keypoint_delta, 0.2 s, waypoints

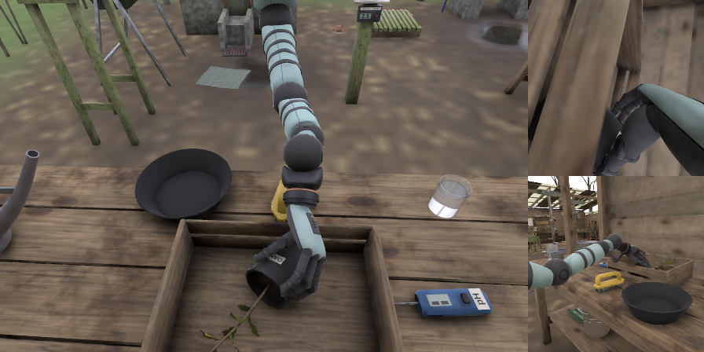R 13 542 262, -62 60 -51, 65 4 -76, 76, tips 11 -13 122, 23 79 126, 5 77 126, -13 73 122, -34 73 109. Base. Camera 624, -3 72 70, 100 4 0

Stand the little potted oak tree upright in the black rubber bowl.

R506506500512510504479495515t510514504i499496499m499498499r500500500l500500500
